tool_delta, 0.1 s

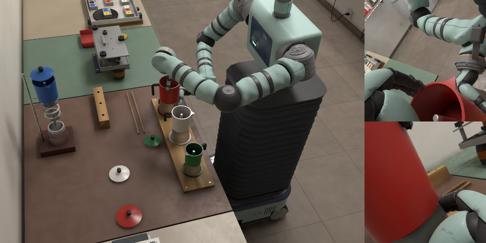R -8 1124 1237, -42 28 -86, -90 0 44, 75, tips 14 -3 105, 18 84 105, 4 85 106. L -9 1002 1238, 0 100 -1, -10 -1 -99, 81, tips 10 10 103, 19 -84 106, 3 -83 105. Base. Camera 1177, 3 70 71, 100 -4 0

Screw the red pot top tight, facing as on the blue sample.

R499500501502500499486t497519501i500490503m500490501 L499500501501500502484t492457499i499526502m502517499
